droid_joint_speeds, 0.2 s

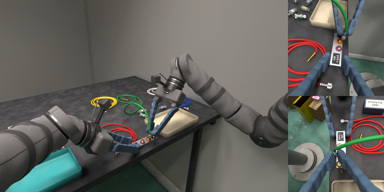R joints 11 27 10 112 120 -138 -3, 458 -272 51, 15 59 -79, 97 -26 -1, 6. L joints 71 5 -98 61 -60 59 -98, 499 -201 24, -30 -75 -59, -93 38 0, 27. Camera 234 183 396, 46 -80 -39, -86 -50 1

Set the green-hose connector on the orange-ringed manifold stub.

[0.14, 0.03, -0.05, -0.36, 0.28, -0.07, -0.39, 0.96, 0.00, 0.00, 0.00, 0.00, 0.00, 0.00, 0.00, 1.00]
